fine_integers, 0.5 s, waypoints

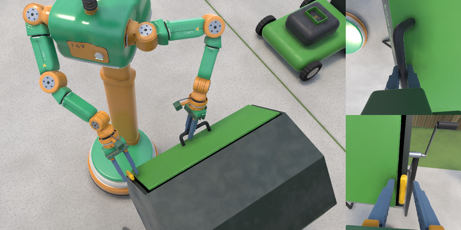R 409 203 957, 43 53 -73, 74 -67 -6, 35. L 191 372 938, 38 -6 -92, 69 68 24, 14. Camera 897 411 2271, -50 -7 -86, -21 98 4
40897,20303,95741,-24273,-10394,-9185,3537,19114,37214,93786,11111,25246,1466,1371

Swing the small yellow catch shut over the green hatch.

40851,20398,95797,-24241,-10386,-9217,36,18952,37427,93817,11165,25303,1446,38
